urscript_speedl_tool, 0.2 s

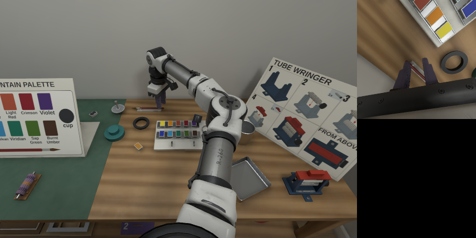R -80 526 629, 0 100 0, -47 0 -88, 26. Base. Head 0 45. Camera 597, 0 71 71, 100 0 0

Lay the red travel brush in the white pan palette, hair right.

speedl(in_tool([-0.160, -0.010, 0.007, 0.00, 0.00, -1.27]), a=5)
rq_move(194)
set_base([0.000, 0.000, 0.00])
set_head([0.00, 0.00])
